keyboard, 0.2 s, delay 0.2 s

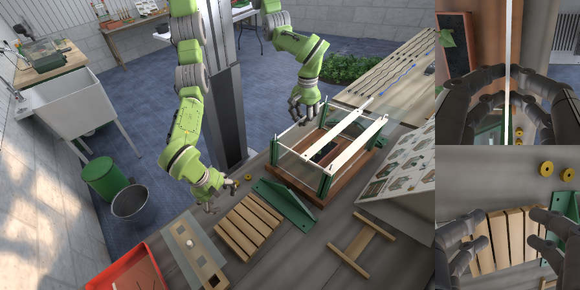R -80 552 347, 23 96 17, 74 -29 61, 49, tips 18 -33 147, 18 32 147, -18 32 146, -18 -32 147. L 240 502 615, 1 100 -1, -61 1 79, 0, tips 18 7 146, 18 -7 146, -18 -7 146, -18 7 145. Base. Camera 661, -11 68 73, 99 17 0

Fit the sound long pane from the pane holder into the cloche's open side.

L> thumb 0 20 11 index 0 -30 19 middle 0 -29 17 ring 0 27 15
